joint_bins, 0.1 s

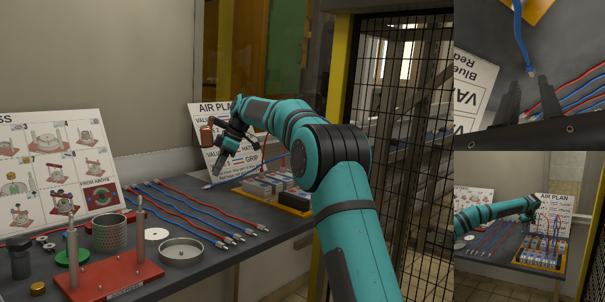R joints 38 35 58 23 84 -83, 854 -513 65, 28 27 -92, -69 72 0, 25. Base. Camera 99 385 402, 61 -76 -22, -78 -63 4

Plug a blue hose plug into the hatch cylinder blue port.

128 126 134 130 121 133 57 128 128 128
